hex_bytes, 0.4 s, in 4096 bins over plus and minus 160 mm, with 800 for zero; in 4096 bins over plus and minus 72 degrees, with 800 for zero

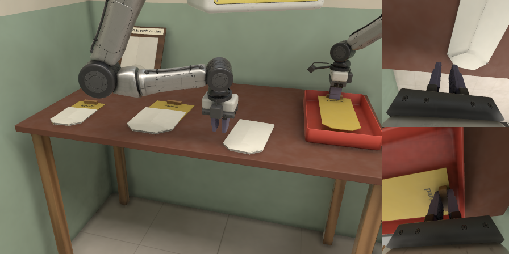R 557 468 1263, -1 100 0, 27 0 96, 13. L 87 443 936, 6 98 18, 94 0 -35, 20. Base. Camera 516, 0 43 90, 100 0 0

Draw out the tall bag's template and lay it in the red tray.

801801924800800800BE7800800800800800800CA5800800800
